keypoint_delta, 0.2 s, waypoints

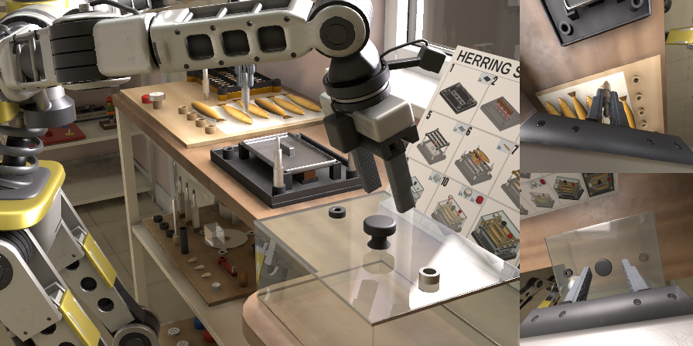R 135 335 783, 28 95 13, 44 0 -90, 55. L -45 412 1593, -1 100 0, -100 -1 8, 12. Base. Camera 539, -1 37 93, 100 3 0

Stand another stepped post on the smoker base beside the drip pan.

R500501499500500500500500500 L566509432512500498488500500 B499500500
